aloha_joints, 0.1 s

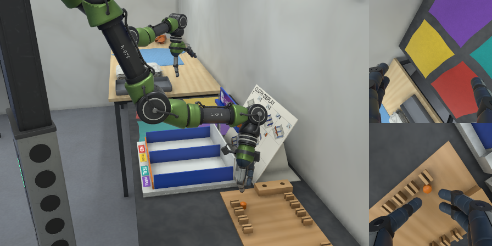R joints 15 14 69 -31 -107 -54, 470 -383 98, 0 1 -100, 81 59 0, 26, tips 0 -22 146, 12 21 147, -12 21 146. L joints 19 41 60 0 -110 -1, 714 438 294, 48 16 -87, -82 -27 -50, 126, tips 0 75 145, 12 -74 147, -12 -74 147. Torso joints 837. Base. Camera -207 -1196 795, 44 80 -41, 87 -49 -2
[0.332, 0.708, 1.048, -0.002, -1.927, -0.016, 1.00, 0.000, 0.075, 0.145, 0.012, -0.074, 0.147, -0.012, -0.074, 0.147, 0.267, 0.241, 1.200, -0.549, -1.871, -0.950, 0.21, 0.000, -0.022, 0.146, 0.012, 0.021, 0.147, -0.012, 0.021, 0.146, 0.837, 0.000, 0.000, 0.000]

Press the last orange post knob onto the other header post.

[0.332, 0.708, 1.048, -0.002, -1.928, -0.017, 1.00, 0.000, 0.075, 0.145, 0.012, -0.074, 0.147, -0.012, -0.074, 0.147, 0.301, 0.280, 1.110, -0.459, -1.916, -0.756, 0.21, 0.000, -0.022, 0.146, 0.012, 0.021, 0.147, -0.012, 0.020, 0.146, 0.837, 0.000, 0.000, 0.000]
